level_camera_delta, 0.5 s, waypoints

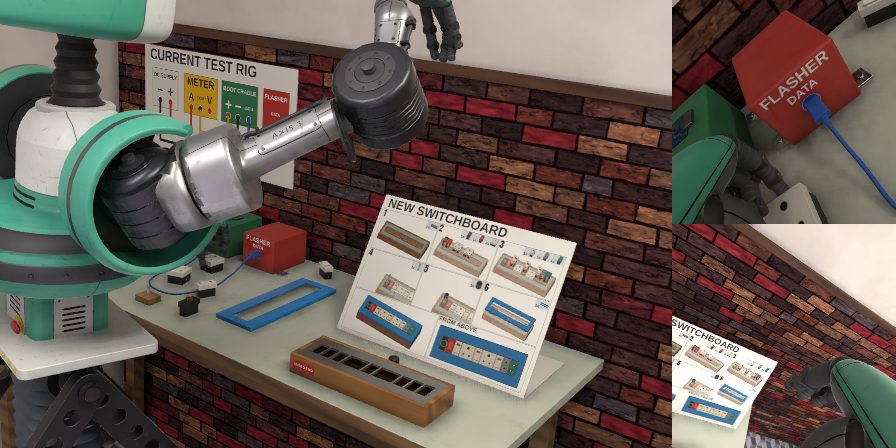R 121 137 1284, 0 100 0, 80 0 60, 96, tips 15 -12 123, 21 106 124, 4 106 125, -13 107 122, -28 104 102. L -253 713 1885, 0 100 0, -64 0 -77, 27, tips 15 -17 125, 15 -74 126, 6 -44 74, -10 -40 66, -21 -39 60. Base. Camera 744, 2 31 95, 100 -6 0

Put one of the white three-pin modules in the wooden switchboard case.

R500500500500500500500 L500492500500500499483t501478496i502521495m500500494r500500495l501499496 B500500500
